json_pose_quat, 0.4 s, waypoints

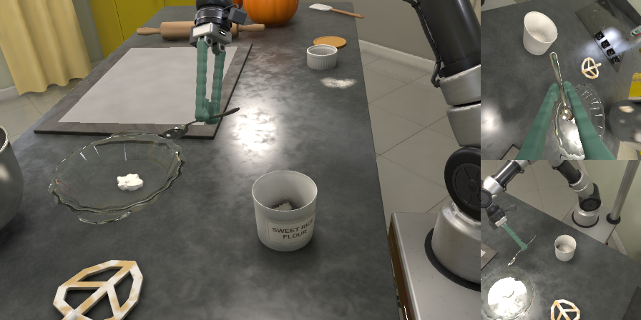R 510 -95 152, 2 67 -74, 52 63 58, 7. Camera 334 570 520, 15 -81 -57, -99 -13 -7
{"arm": {"position": [0.510, -0.095, 0.152], "rotation": [0.089, -0.253, -0.899, -0.346], "gripper": 0.007}}

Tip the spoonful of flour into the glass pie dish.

{"arm": {"position": [0.446, -0.130, 0.126], "rotation": [0.019, -0.210, -0.950, -0.229], "gripper": 0.000}}
